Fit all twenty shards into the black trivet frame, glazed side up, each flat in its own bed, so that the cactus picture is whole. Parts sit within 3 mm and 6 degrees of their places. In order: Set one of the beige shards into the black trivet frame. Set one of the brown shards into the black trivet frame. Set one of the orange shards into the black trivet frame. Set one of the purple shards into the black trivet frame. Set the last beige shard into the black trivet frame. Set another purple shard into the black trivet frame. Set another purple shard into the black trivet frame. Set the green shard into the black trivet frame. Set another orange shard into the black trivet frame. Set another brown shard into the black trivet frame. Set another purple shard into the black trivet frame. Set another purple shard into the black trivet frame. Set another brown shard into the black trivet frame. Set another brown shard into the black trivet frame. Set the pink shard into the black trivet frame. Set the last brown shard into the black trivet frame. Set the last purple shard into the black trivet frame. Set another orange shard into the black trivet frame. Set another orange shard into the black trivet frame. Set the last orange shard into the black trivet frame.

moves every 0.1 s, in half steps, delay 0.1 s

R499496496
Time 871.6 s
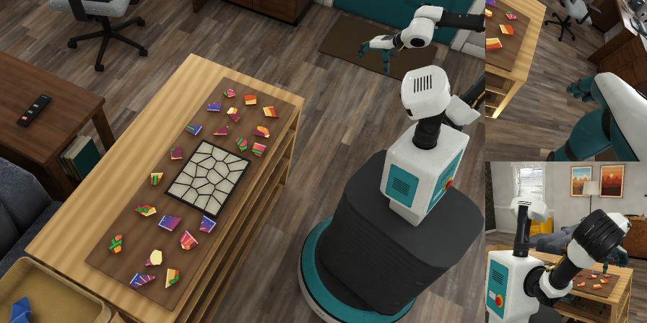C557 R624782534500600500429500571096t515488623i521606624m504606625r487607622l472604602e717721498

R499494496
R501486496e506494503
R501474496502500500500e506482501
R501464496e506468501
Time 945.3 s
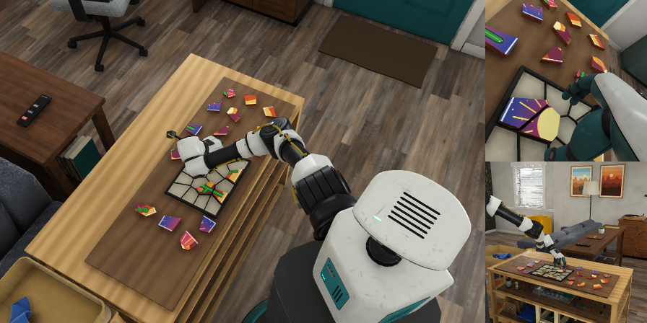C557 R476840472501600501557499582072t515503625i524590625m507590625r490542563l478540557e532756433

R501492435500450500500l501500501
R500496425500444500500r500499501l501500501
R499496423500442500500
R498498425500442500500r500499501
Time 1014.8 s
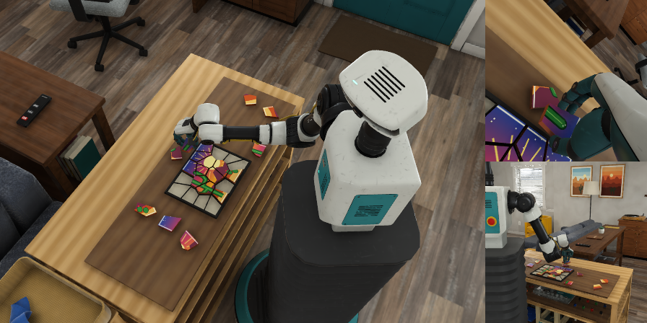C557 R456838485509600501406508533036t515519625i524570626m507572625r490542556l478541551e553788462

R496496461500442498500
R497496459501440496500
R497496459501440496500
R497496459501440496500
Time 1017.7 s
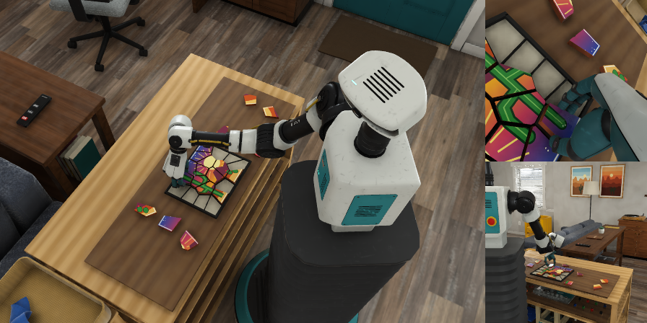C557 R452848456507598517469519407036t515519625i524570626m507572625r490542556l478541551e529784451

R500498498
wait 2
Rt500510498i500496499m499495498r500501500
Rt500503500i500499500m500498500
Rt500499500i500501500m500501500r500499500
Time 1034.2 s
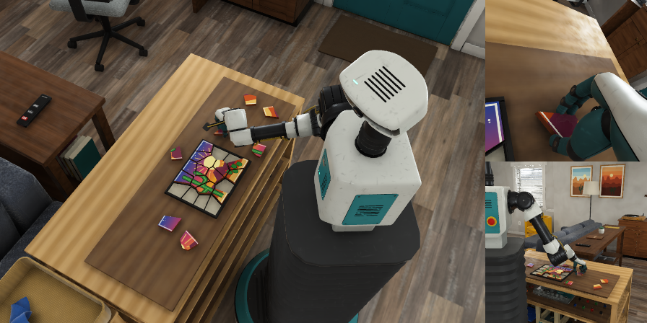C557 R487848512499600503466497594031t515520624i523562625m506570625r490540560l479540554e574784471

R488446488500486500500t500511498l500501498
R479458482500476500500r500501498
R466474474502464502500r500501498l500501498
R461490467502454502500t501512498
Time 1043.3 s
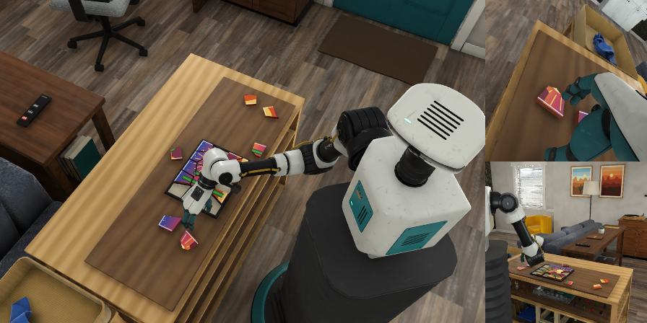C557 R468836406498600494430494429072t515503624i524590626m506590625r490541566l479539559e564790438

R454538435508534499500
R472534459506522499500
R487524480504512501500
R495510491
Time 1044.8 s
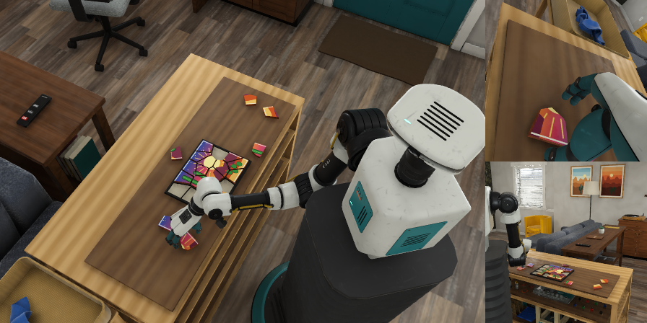C557 R459844395498600499416498446072t515503624i524590626m506590625r490541566l479539559e558794412

R502520498
R502526498i500496500m500495500
R500524498t500504500i500496500m500495500
R500518498t500504500i500496500m500495500
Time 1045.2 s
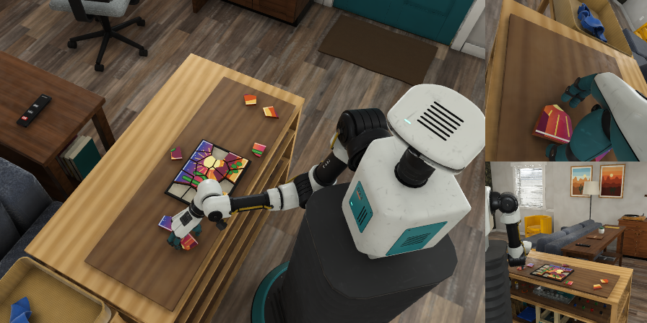C557 R459849395498600499416498446063t515508625i524586626m506585626r490541566l479539559e558794411

R500510498t500504500i500496500m500495500
Rt500504500i500496500m500495500
R502498498t500504500i500495500m500495500
Rt500504500i500495500m500495500
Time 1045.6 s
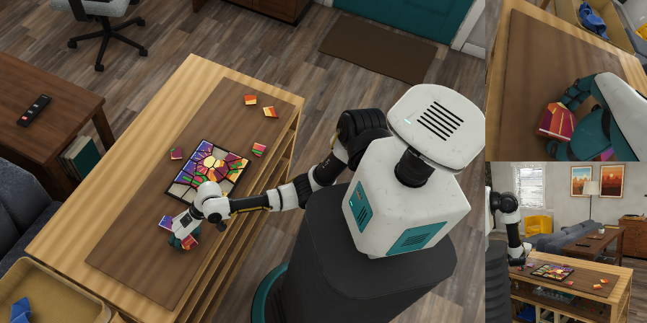C557 R459851395498600499416498446052t515513625i524581626m506579626r490541566l479539559e558794411

Rt500504500i500495500m500495500
Rt500504500i500494500m500495500
Rt500499500i500499500m500494500
Rt500502499i500498499m500499499
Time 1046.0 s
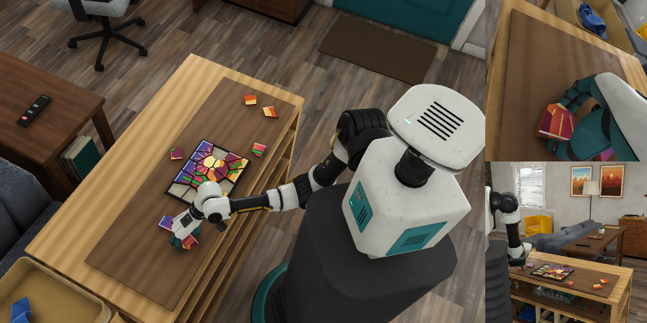C557 R459851395498600499416498446045t515514625i524576626m506573626r490541566l479539559e558794411

Rt500508499i500497499m500498499r500500499l500500499
Rt501513498i499495499m500497498r500500497l500500497
Rt501513499i499494500m500495499l501500497
Ri499493499r500500497
Rm500494499r500500497l501501498
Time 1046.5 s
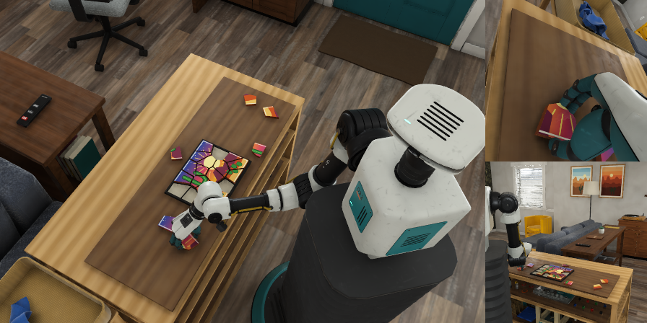C557 R459851395498600499416498446043t515516624i524576625m506573625r490541564l479539557e558794411

Rl500500498
R500490498t501512498r500500497l500500498
R500478498l500500498
R502458502r499500497l500501498
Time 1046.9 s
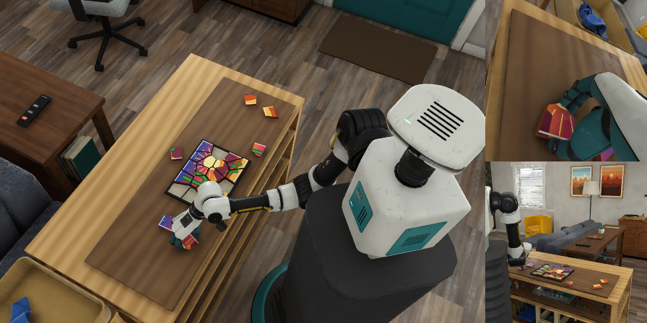C557 R459851395498600499416498446042t515516624i523575625m506572625r491540561l479540555e558794411

R505444509
R510446526500498500500
R514456549498494500500r500501498l500501498
R522476577498492502500
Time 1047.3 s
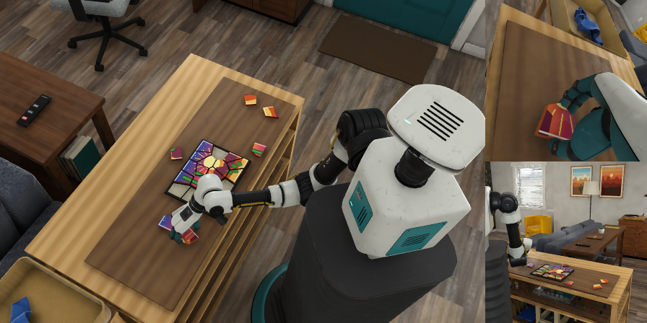C557 R460841397498600499416498446042t515516624i523575625m506572625r490540558l479541553e560794415

R530490598497490504500
R534496611497488504500r500502499
R533496615497488504500
R532496613497488504500
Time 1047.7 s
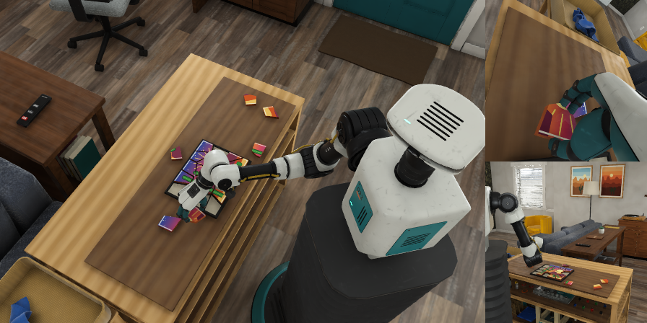C557 R466838418496600497420495440042t515516624i523575625m506572625r490542556l478542551e565789439

R532496611497488504500
R534498613497488504500
R533498615497488504500
R533498615498488502500
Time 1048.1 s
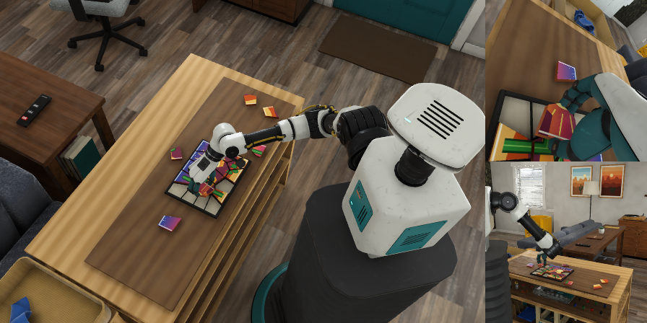C557 R473838442493600495426492433042t515516624i523575625m506572625r490543556l478542551e569773466

R534498613498490502500
R532496611495490503500
R531498607495488503500
R525508593498490502500
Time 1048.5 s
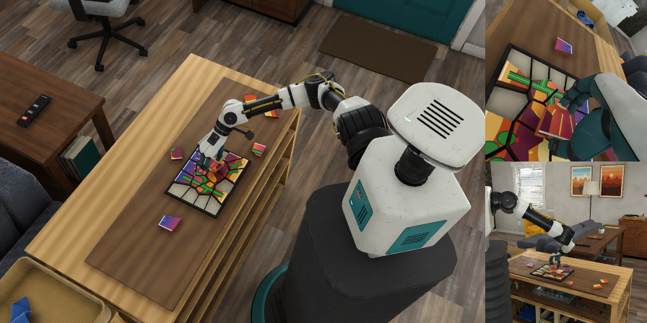C557 R480839467492599493432489427042t515516624i523575625m506572625r490543556l478542551e567755480

R522516573498492502500
R515518543
R509514520500496500500
hold
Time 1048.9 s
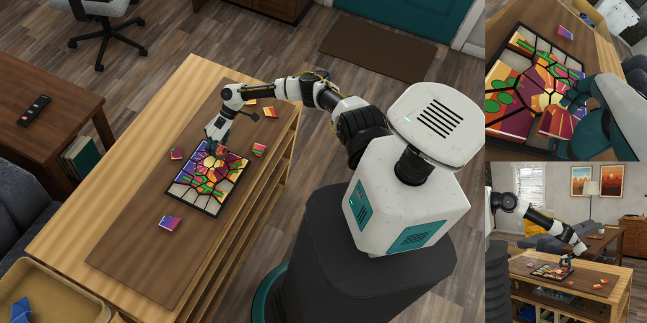C557 R484842483490599490437486424042t515516624i523575625m506572625r490543556l478542551e562755479

R502498498
hold
hold
hold
hold
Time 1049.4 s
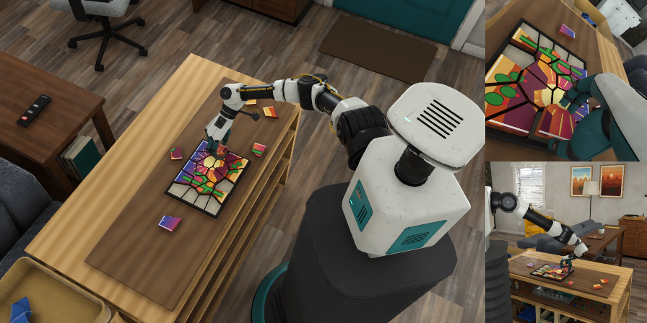C557 R484843485491599490438486423042t515516624i523575625m506572625r490543556l478542551e561757478

R501494496
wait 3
R501498496
R501502496502500502500
R501506496
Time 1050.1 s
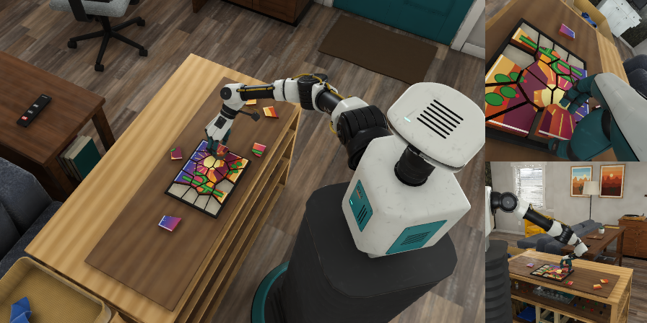C557 R484843485491599490438486423042t515516624i523575625m506572625r490543556l478542551e561757478

R501510494
R501512496502500500500
R501512496
R500508498
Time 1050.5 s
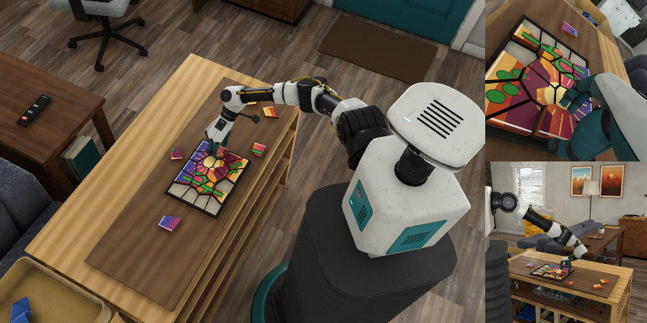C557 R484846485490599491438487423042t515516624i523575625m506572625r490543556l478542551e561759476

R500504498
hold
hold
hold
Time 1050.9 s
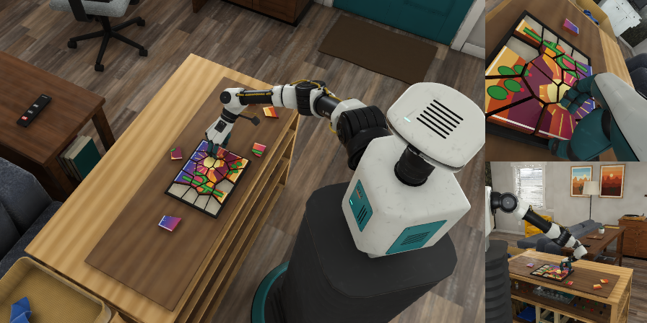C557 R484848485490599491438487423042t515516624i523575625m506572625r490543556l478542551e560760475

Rt500506499i500497500m500497499
Rt501500500i500499500m500499500
Rt500498500i500502500m500502500
Rt500496500i500504500m500505500
R503488496t500491500i500511500m500514500r500499502l500499501
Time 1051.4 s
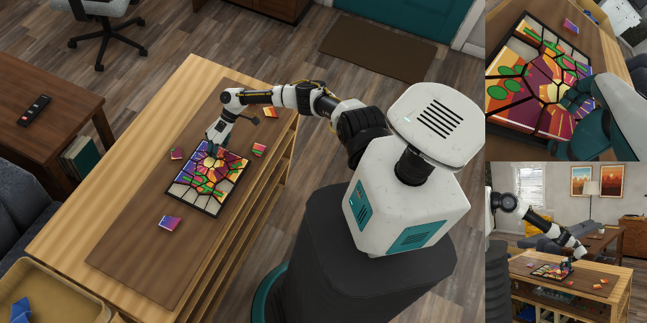C557 R484848485490599491438487423046t515514624i524577625m506573626r490543556l478542551e560760475

R501478496t500493500i500509500r500497503l501497503
R498464498500502500500t500497500i500505500m500508500r500498506l501498505
R494454499500506500500r500499504
R480462497500514500500l500500502
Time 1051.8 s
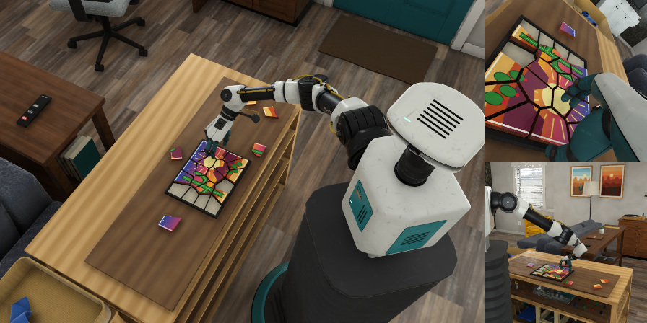C557 R484843485490599492437487424064t515507624i524586626m506586626r490540560l479539555e562757478

R462476496502524498500r500500502l500500502
R440490496503538494500
R424496495503548494500r500500502
R412496495503554494500r500500502l500500502
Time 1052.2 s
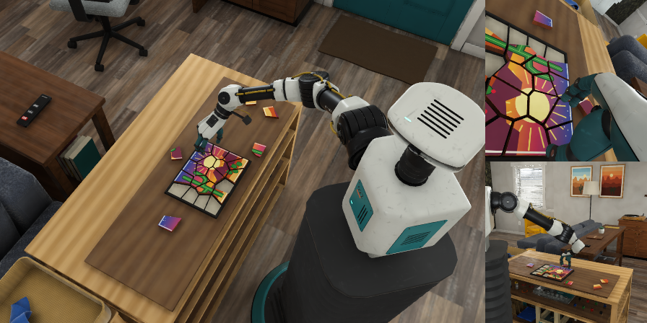C557 R476839485490599494425489435063t515508624i524586626m506586626r490540563l479539557e562755479

R409496497503556494500r500500502
R409496497501556494500r500500502
R411500497501554494500m500499500l501500501
R423510497503548494500
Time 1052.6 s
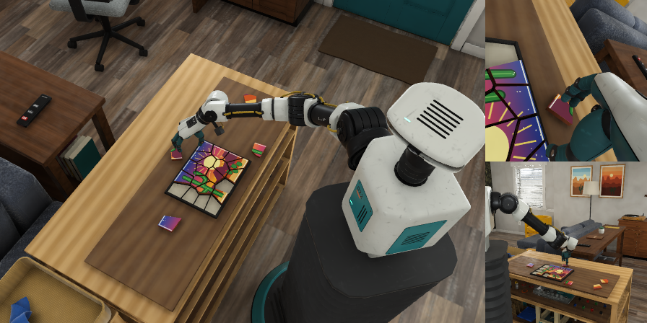C557 R455839485495600498403494475063t515508624i524586626m506586626r490540565l478539559e554766468

R438518498503538494500
R460520497503526496500
R483514495502512498500
R499506496502504500500
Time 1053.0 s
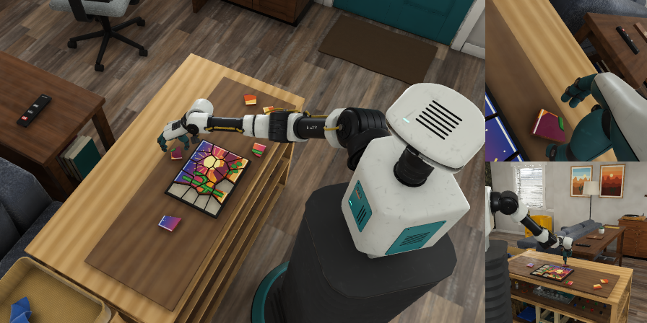C557 R443843485498600500400498499063t515508624i524586626m506586626r490540566l479539559e538771454

R502498498
hold
hold
hold
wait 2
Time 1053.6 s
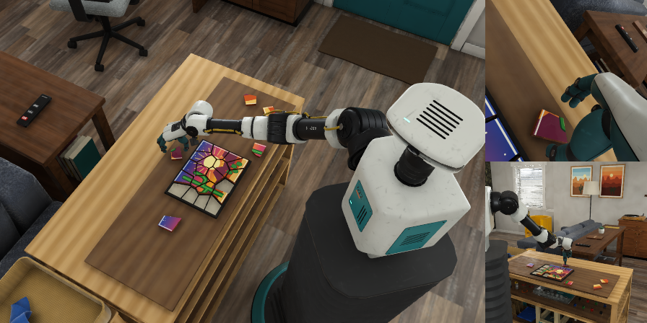C557 R443844485498600500400498500063t515508624i524586626m506586626r490540566l479539559e537771453

R505496497
hold
hold
hold
R502506498t500505500i500495500m500495500
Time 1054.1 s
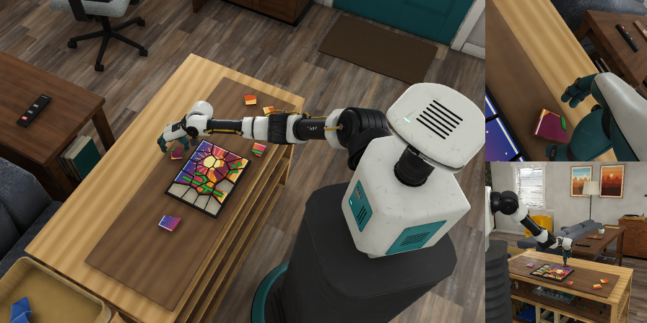C557 R443844485498600500400498500063t515508624i524586626m506586626r490540566l479539559e537771453

R502516498
R503522496t500505500m500495500
R503522496t500505500i500495500m500494500
R503516496i500495500m500494500
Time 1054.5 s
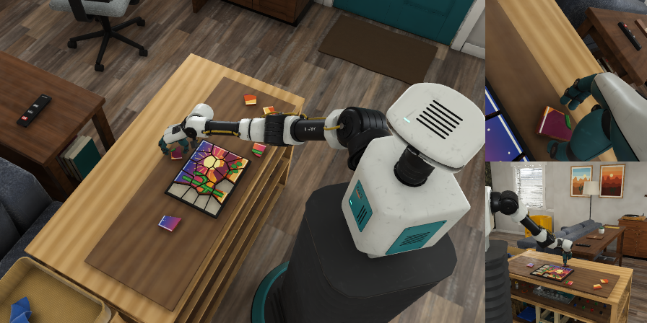C557 R443848485498600500400498500053t515512624i524581626m506581626r490540566l479539559e535771451

R503508496t500504500i500495500m500494500
Rt500504500i500495500m500494500
Rt500504500i500494500m500494500
Rt500504500i500494500m500494500
